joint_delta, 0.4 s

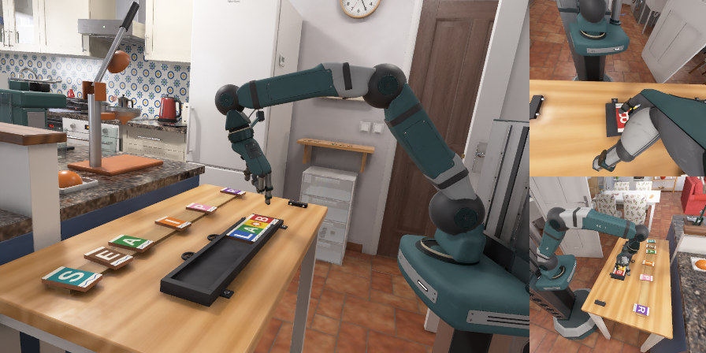R joints 6 32 74 96 -127, 536 -88 85, -2 -48 -88, -60 71 -37, 61, tips 15 -5 124, 15 98 125, 6 44 74. Torso joints 480. Camera 512 762 308, 1 -98 -22, -99 -3 10

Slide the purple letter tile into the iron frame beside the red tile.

R553478520345800501t500499500i500500500m500500500
